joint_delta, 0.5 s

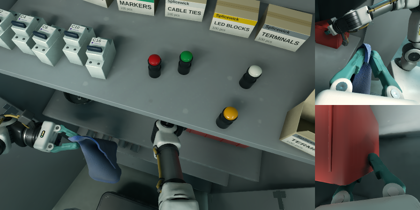R joints 9 18 28 109 95 -37 -95, 578 -134 866, 76 -30 -58, 21 95 -23, 3. L joints 21 -2 -10 130 -105 -108 50, 340 141 982, 14 -99 0, -99 -14 0, 2. Torso joints 428. Camera 279 -105 1504, 39 12 -91, 30 -95 0

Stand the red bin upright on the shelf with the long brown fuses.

R504394532571617487434497 L500500500500499499500498
